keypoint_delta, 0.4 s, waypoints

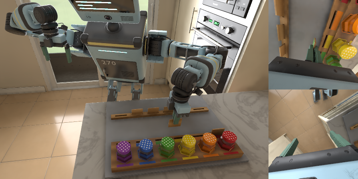R -379 353 762, 0 100 0, 98 0 -20, 110. L 180 518 501, 0 100 0, 12 0 -99, 4. Base. Camera 608, 0 58 82, 100 0 0

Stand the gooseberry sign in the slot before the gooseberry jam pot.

R500500500500500500500500500 L443509449500500503501500494 B500500500
